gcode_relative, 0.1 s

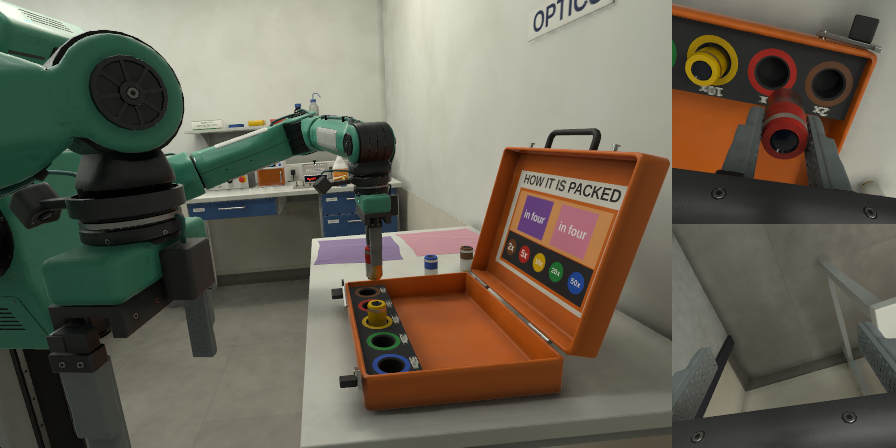R 451 -342 185, 0 0 -100, 0 100 0, 110. L 599 99 138, 0 0 -100, -20 98 0, 31. Base. Camera 622 -571 360, -13 96 -23, 99 12 -7

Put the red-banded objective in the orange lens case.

T1 G91 G1 X0.0 Y-0.3 Z-0.1
T2 G91 G1 X-1.5 Y-2.4 Z-1.0 A0.0 B0.0 C0.0 S22.5
